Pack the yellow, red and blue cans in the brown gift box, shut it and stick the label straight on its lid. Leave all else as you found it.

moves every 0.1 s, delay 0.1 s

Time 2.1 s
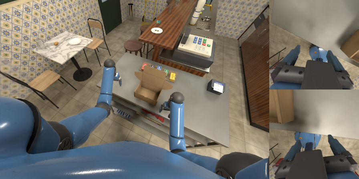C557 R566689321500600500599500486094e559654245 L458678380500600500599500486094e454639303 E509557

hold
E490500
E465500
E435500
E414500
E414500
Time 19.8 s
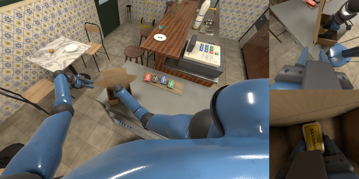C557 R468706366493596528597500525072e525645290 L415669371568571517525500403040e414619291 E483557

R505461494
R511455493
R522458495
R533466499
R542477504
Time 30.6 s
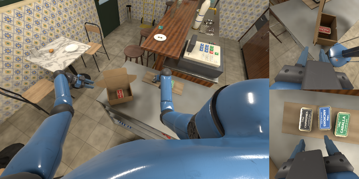C557 R564690398505593537599500486068e554646297 L415669371568571517525500403040e414619291 E483557

R528506518502507499500
R514502510501504500500
hold
hold
hold
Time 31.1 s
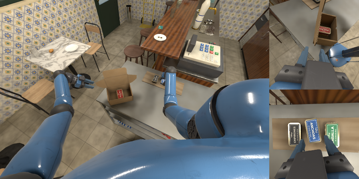C557 R577693406509592537597500475068e558642305 L415669371568571517525500403040e413619291 E483557

R500500500
hold
R501505502
R501514506
R501521509
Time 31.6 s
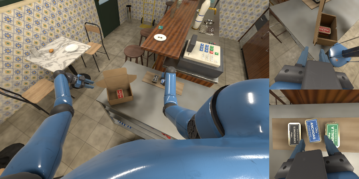C557 R577693406509592538597500475068e558642305 L415669371568571517525500403040e414619291 E483557

R501522510
R501519508
R501513505
R501507502
R501502501
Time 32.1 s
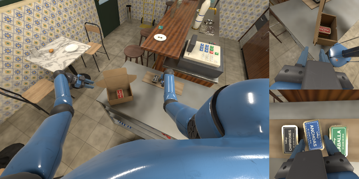C557 R577704410509592537597500475068e559639310 L415669371568571517525500403040e414619291 E483557

hold
hold
R500500500500500500477
hold
hold
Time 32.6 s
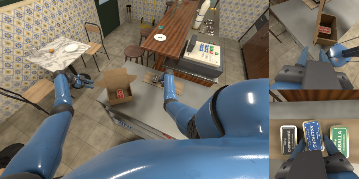C557 R578705411509592537597500475068e559639311 L415669371568571517525500403040e414619291 E483557

hold
hold
hold
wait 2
R499487496
R496474492
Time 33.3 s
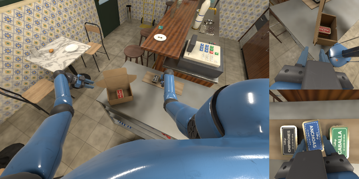C557 R578705411509592537597500475057e559638311 L415669371568571517525500403040e414619291 E483557

R486470485500498499500
R476472479500495499500
R467479475500492500500
R461487472500489501500
R458490471500488500500
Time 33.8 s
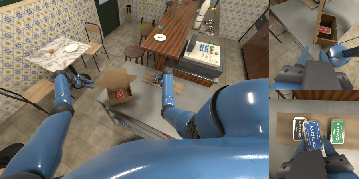C557 R568691402507592538598500482057e555645300 L415669371568571517525500403040e413619291 E483557

R457490471500489500500
R456490471500489500500
R456490470500488500500
R455491471499488500500
R454491472499487501500
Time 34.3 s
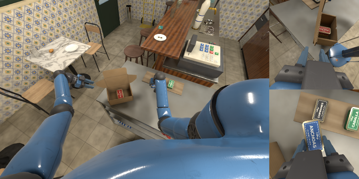C557 R544685386499592539600499504057e549651285 L415669371568571517525500403040e413618291 E483557

R453492475500487501500
R452493478500488500500
R451495480500492500500
R450496482
R449496485
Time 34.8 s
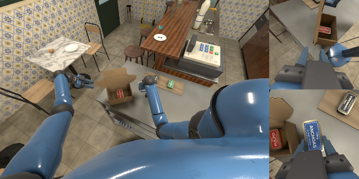C557 R518681372491592538597499525057e546652277 L415669371568571517525500403040e413619291 E483557

R449496488
R449499490
R448500492
R448500493
R450500495
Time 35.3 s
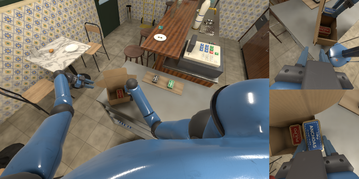C557 R490681365491592538597499525057e538651280 L415669371568571517525500403040e414619291 E483557

R457500496
R467499496
R483499498
R495499499
hold
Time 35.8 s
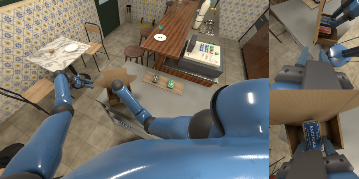C557 R470681363491592538597499525057e528648285 L415669371568571517525500403040e414619291 E483557

hold
R501499500
hold
hold
R500499501
